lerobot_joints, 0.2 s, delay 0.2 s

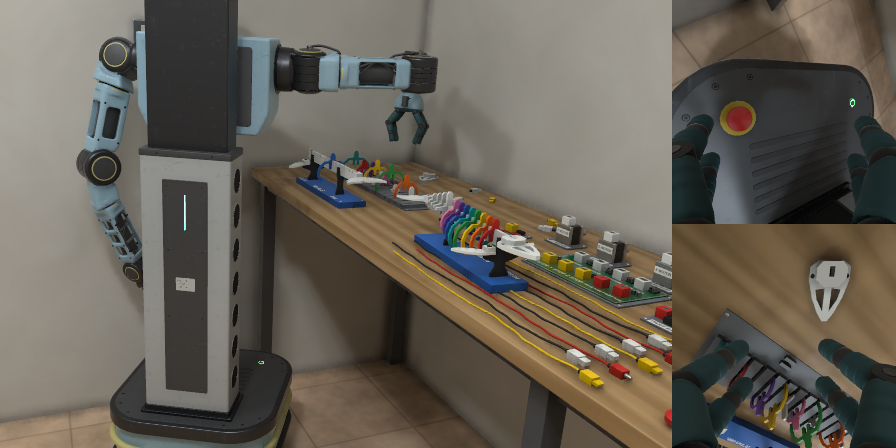R joints 97 82 -94 90 -86 99 -63, 419 -485 887, -10 3 -99, -33 -94 0, 56, tips 18 -36 131, 19 36 131, -19 36 131, -19 -36 131. L joints -15 15 -45 45 -60 13 -161, 126 107 345, 19 -49 -85, -5 -87 49, 112, tips 19 66 131, 19 -66 131, -19 -66 131, -19 66 131. Torso joints 597. Base. Camera -1566 -484 1173, 96 9 -27, 11 -99 5
{"right_j1.pos": 96.7, "right_j2.pos": 82.0, "right_j3.pos": -93.7, "right_j4.pos": 89.6, "right_j5.pos": -86.4, "right_j6.pos": 98.5, "right_j7.pos": -62.8, "right_grip.pos": 50, "right_thumb_x.pos": 18.5, "right_thumb_y.pos": -36.2, "right_thumb_z.pos": 130.8, "right_index_x.pos": 18.6, "right_index_y.pos": 36.1, "right_index_z.pos": 131.2, "right_middle_x.pos": -18.6, "right_middle_y.pos": 36.3, "right_middle_z.pos": 131.2, "right_ring_x.pos": -18.6, "right_ring_y.pos": -36.1, "right_ring_z.pos": 131.3, "left_j1.pos": -15.3, "left_j2.pos": 15.3, "left_j3.pos": -45.0, "left_j4.pos": 45.4, "left_j5.pos": -59.9, "left_j6.pos": 12.6, "left_j7.pos": -160.8, "left_grip.pos": 100, "left_thumb_x.pos": 18.6, "left_thumb_y.pos": 66.1, "left_thumb_z.pos": 131.0, "left_index_x.pos": 18.6, "left_index_y.pos": -66.1, "left_index_z.pos": 131.0, "left_middle_x.pos": -18.6, "left_middle_y.pos": -66.1, "left_middle_z.pos": 131.0, "left_ring_x.pos": -18.6, "left_ring_y.pos": 66.1, "left_ring_z.pos": 131.0, "t1.pos": 597.3, "forward.pos": 0.0, "left.pos": 0.0, "turn_left.pos": 0.0}

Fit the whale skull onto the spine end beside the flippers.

{"right_j1.pos": 89.8, "right_j2.pos": 74.9, "right_j3.pos": -96.0, "right_j4.pos": 68.4, "right_j5.pos": -86.8, "right_j6.pos": 90.2, "right_j7.pos": -77.3, "right_grip.pos": 51, "right_thumb_x.pos": 18.5, "right_thumb_y.pos": -36.1, "right_thumb_z.pos": 130.8, "right_index_x.pos": 18.6, "right_index_y.pos": 37.0, "right_index_z.pos": 131.4, "right_middle_x.pos": -18.6, "right_middle_y.pos": 36.0, "right_middle_z.pos": 130.9, "right_ring_x.pos": -18.6, "right_ring_y.pos": -35.9, "right_ring_z.pos": 130.8, "left_j1.pos": -15.3, "left_j2.pos": 15.3, "left_j3.pos": -45.0, "left_j4.pos": 45.4, "left_j5.pos": -59.9, "left_j6.pos": 12.7, "left_j7.pos": -160.9, "left_grip.pos": 100, "left_thumb_x.pos": 18.6, "left_thumb_y.pos": 66.1, "left_thumb_z.pos": 131.0, "left_index_x.pos": 18.6, "left_index_y.pos": -66.1, "left_index_z.pos": 131.0, "left_middle_x.pos": -18.6, "left_middle_y.pos": -66.1, "left_middle_z.pos": 131.0, "left_ring_x.pos": -18.6, "left_ring_y.pos": 66.1, "left_ring_z.pos": 131.0, "t1.pos": 597.3, "forward.pos": -0.2, "left.pos": -0.1, "turn_left.pos": 0.0}
